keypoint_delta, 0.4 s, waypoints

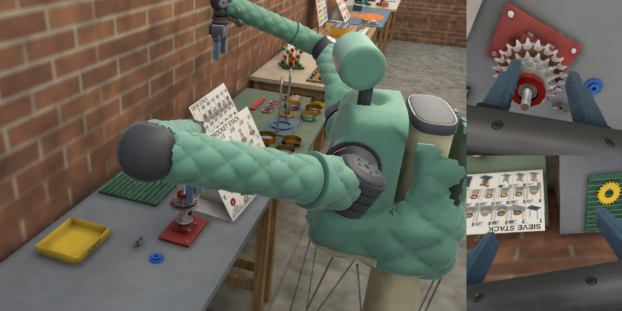R -37 478 1937, 0 100 0, -20 0 -98, 110. L -102 765 1277, 1 100 -1, -8 0 -100, 51. Base. Camera 1738, 2 44 90, 100 -4 0

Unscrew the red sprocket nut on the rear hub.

R499499498500500500500501500 L476501513499500506498499497 B500500500
